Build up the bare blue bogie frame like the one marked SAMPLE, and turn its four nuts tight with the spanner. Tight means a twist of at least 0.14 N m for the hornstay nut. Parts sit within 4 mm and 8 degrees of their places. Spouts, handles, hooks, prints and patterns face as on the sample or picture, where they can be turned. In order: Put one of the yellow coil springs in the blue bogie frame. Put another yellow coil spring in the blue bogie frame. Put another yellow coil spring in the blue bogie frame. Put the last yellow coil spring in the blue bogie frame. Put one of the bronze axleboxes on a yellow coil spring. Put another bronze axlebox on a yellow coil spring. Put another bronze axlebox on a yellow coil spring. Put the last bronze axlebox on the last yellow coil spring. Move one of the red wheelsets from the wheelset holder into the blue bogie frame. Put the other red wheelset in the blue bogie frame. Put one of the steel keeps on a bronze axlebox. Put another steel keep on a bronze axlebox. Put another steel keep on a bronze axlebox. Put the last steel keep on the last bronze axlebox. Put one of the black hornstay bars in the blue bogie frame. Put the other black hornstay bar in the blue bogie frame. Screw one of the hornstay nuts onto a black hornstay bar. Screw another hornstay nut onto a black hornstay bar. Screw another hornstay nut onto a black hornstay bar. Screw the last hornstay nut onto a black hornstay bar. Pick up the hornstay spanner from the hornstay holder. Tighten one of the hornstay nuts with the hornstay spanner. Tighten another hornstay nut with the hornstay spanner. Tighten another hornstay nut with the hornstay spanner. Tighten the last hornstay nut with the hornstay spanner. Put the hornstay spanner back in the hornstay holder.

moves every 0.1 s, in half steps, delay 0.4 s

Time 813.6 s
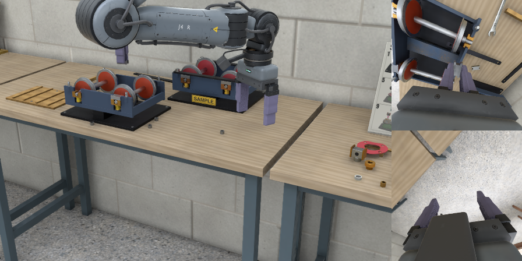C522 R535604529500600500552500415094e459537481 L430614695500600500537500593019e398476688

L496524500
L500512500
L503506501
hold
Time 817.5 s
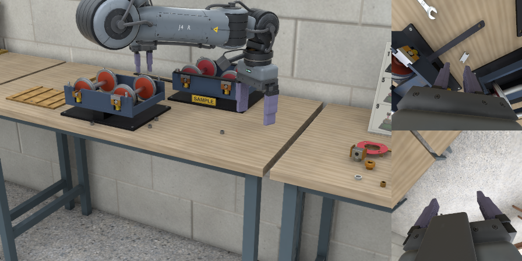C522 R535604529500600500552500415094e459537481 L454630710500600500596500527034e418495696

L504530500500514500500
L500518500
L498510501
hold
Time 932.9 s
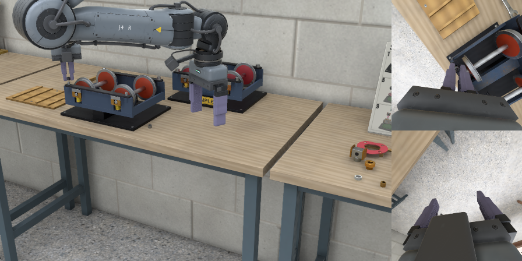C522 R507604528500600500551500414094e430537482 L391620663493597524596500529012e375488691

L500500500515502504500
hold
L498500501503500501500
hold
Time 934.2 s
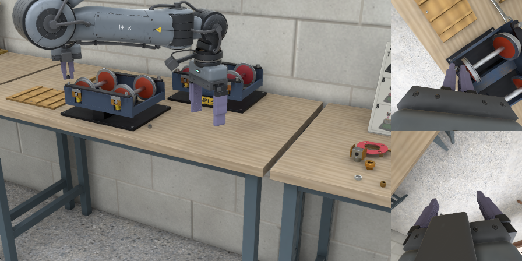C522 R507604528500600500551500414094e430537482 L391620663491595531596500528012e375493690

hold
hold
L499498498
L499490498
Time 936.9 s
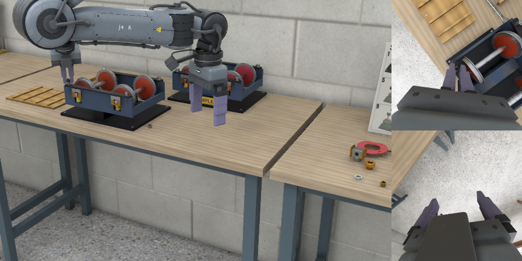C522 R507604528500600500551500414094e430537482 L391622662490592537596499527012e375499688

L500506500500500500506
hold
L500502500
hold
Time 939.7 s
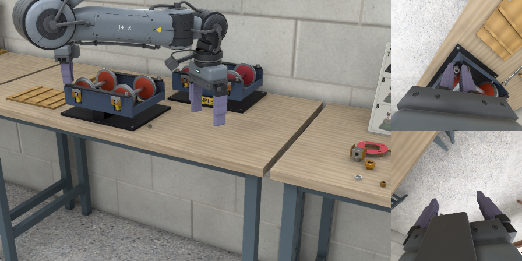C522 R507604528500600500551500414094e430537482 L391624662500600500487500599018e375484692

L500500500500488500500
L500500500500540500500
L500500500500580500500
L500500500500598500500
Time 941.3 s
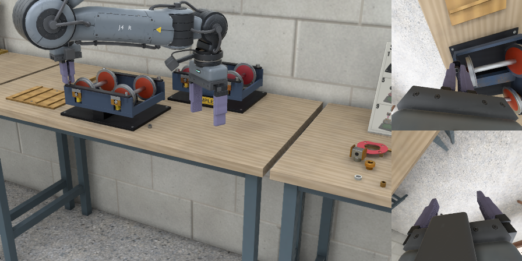C522 R507604528500600500551500414094e430537482 L391624663500600500591500541012e375484692

L500500500500600500500
L500500500500602500500
L500500500500602500500
L500500500500602500500
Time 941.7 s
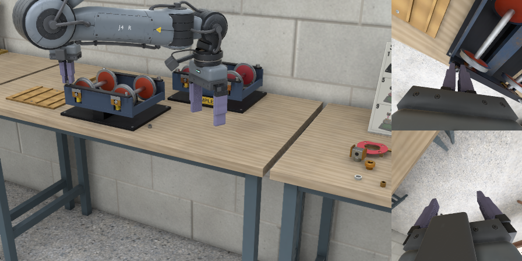C522 R507604528500600500551500414094e430537482 L391624663500600500594500466012e375484692

L500500500500602500500
L500502500500600500500
L500502500500600500500
L500502500500602500500
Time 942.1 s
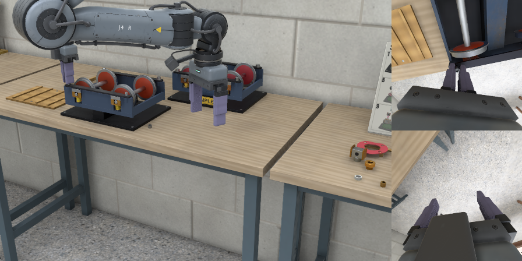C522 R507604528500600500551500414094e430537482 L391624662500600500544500410012e375484692

L500502500500594500506
L500500500500558500500
L500500500500520500500
hold
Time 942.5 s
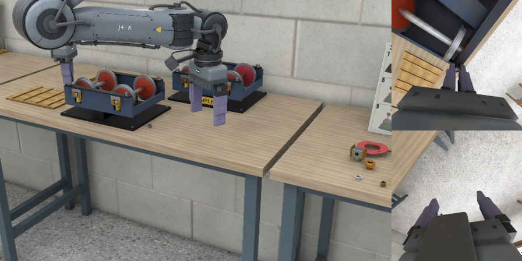C522 R507604528500600500551500414094e430537482 L391624662500600500469500405012e375484692

L498500501500500500500
hold
L500500500
hold
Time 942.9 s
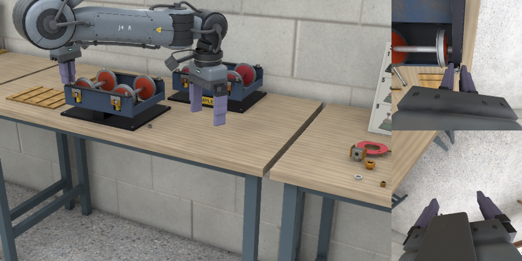C522 R507604528500600500551500414094e430537482 L391624662500600500438500422018e375484692

hold
L500500500500454500500
L500500500500408500500
L500500500500392500500
L500500500500390500500
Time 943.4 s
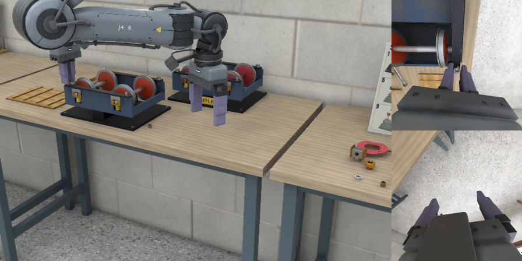C522 R507604528500600500551500414094e430537482 L391624663500600500438500422018e375484692

L500500500500390500500
L500500500500388500500
L500500500500390500500
L500500500500390500500
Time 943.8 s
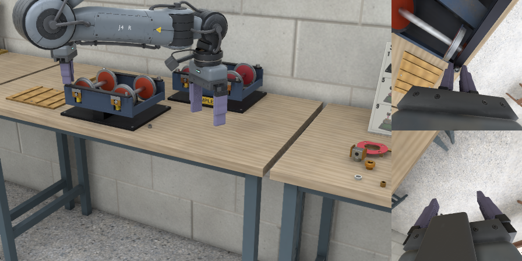C522 R507604528500600500551500414094e430537482 L391624662500600500508500400018e375484692

L500500500500390500500
L500500500500390500500
L500500500500390500500
L500500500500388500500
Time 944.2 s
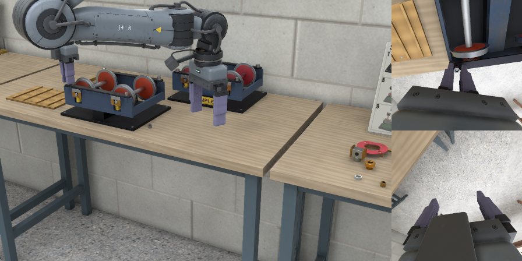C522 R507604528500600500551500414094e430537482 L391624662500600500586500448018e375484692

L500500500500390500500
L500500500500390500500
L500500500500390500500
L500500500498390501500
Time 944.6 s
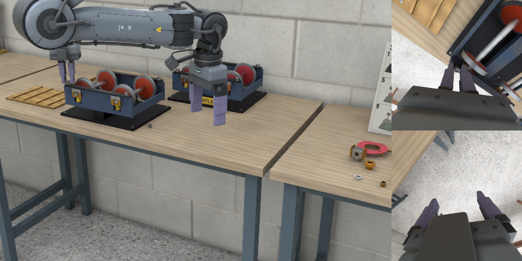C522 R507604528500600500551500414094e430537482 L391624662500600500598500519018e375484692

L500500500498390501500
L498500501500390500491
L500500500500390500500
L500500500500404500500
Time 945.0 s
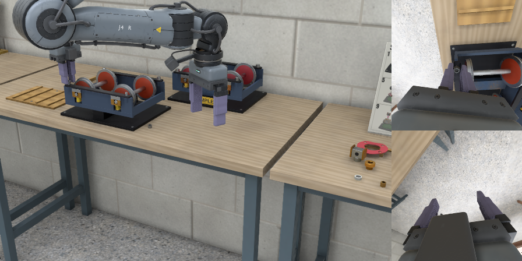C522 R507604528500600500551500414094e430537482 L391624662500600500552500586018e375484692

L501500502500482500500
L501500502500566500500
L501500502500604500500
L500500500500610500500
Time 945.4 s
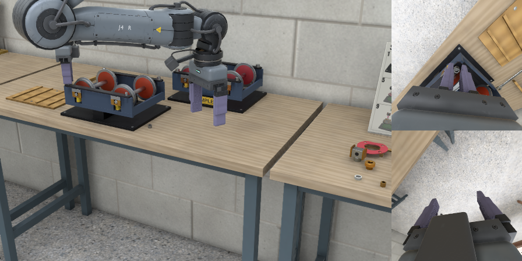C522 R507604528500600500551500414094e430537482 L391624662500600500475500597012e375484692

L500500500500610500500
L500500500500610500500
L500500500502610499500
L500500500502610499500
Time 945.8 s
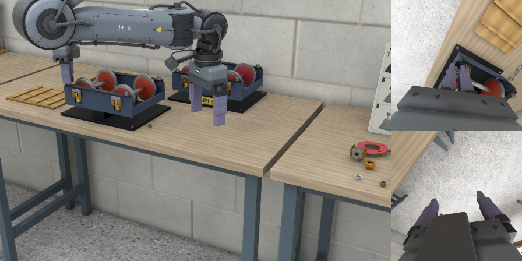C522 R507604528500600500551500414094e430537482 L391624662500600500538500593012e375484692

L500500500500610500500
L500500500500612500500
L500500500500610500500
L500500500500610500500
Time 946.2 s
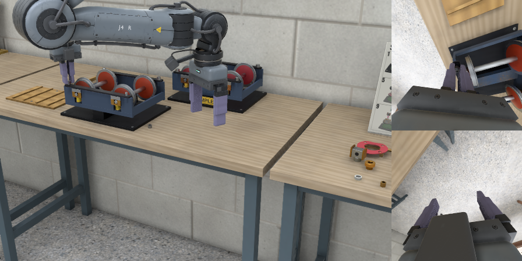C522 R507604528500600500551500414094e430537482 L391624663500600500594500534012e375484692

L500500500500612500500
L500500500500610500500
L500500500500610500500
L500500500500610500500
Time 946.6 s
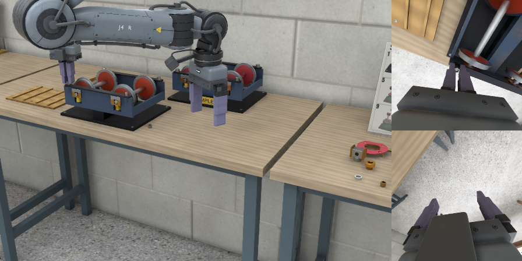C522 R507604528500600500551500414094e430537482 L391624663500600500588500453012e375484692

L498500501500610500500
L498500501500610500500
L498500501500610500500
L498500501500604500506
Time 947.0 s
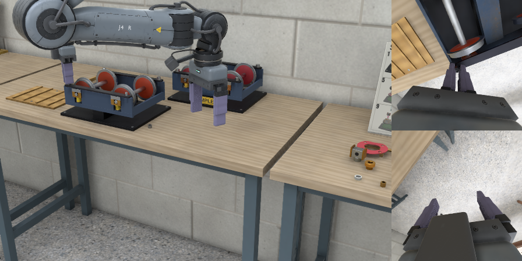C522 R507604528500600500551500414094e430537482 L391624662500600500524500403012e375484692

L498500501500564500500
L498500501500522500500
hold
hold
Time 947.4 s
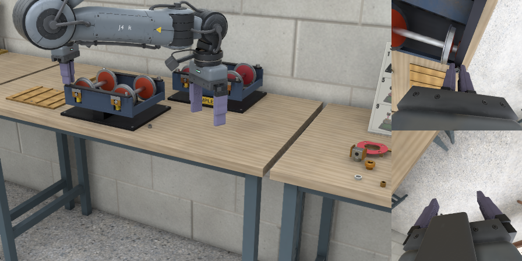C522 R507604528500600500551500414094e430537482 L391624662500600500446500416012e375484692

hold
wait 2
L502500499500454500500
L502500499500408500500
L500500500500392500500
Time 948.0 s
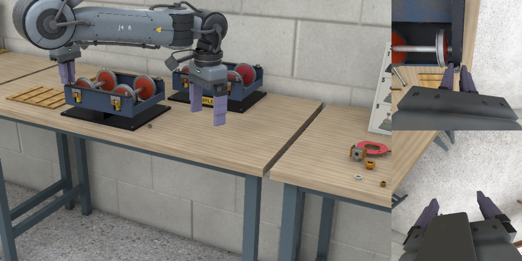C522 R507604528500600500551500414094e430537482 L391624663500600500438500422018e375484692

L500500500500390500500
L500500500500388500500
L500500500500388500500
L500500500500390500500
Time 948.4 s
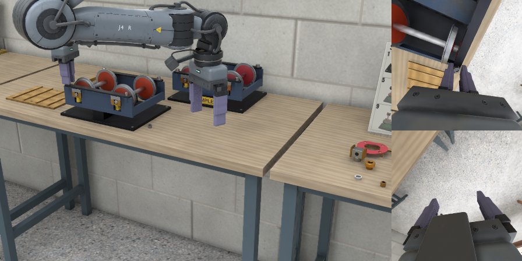C522 R507604528500600500551500414094e430537482 L391624662500600500487500401018e375484692

L500500500500390500500
L500500500500390500500
L500500500500390500500
L500500500500390500500
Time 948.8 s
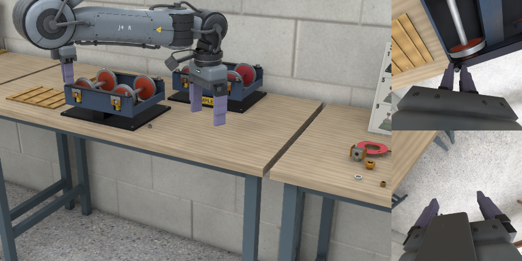C522 R507604528500600500551500414094e430537482 L391624663500600500573500432018e375484692

L500500500500390500500
L500500500500390500500
L500500500500390500500
L500500500500388500500
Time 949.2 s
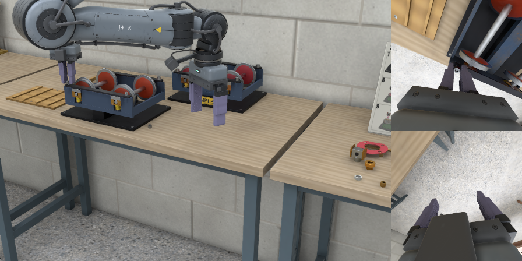C522 R507604528500600500551500414094e430537482 L391624663500600500600500498018e375484692

L500500500500388500500
L500500500498390501500
L500500500498390501491
L501500502500390500500
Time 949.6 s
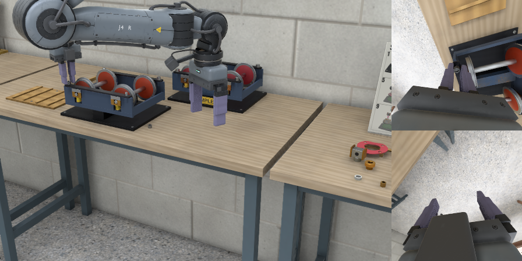C522 R507604528500600500551500414094e430537482 L391624663500600501568500573018e375485692

L500500500500406500500
L500500500500482500500
L498500501500564500500
L498500501500604500500
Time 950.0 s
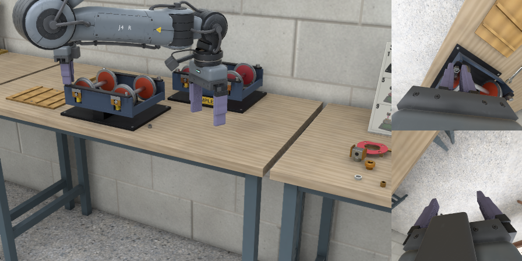C522 R507604528500600500551500414094e430537482 L391624662500600500491500600014e375484692

L498500501500610500500
L498500501500610500500
L498500501500610500500
L498500501502610499500
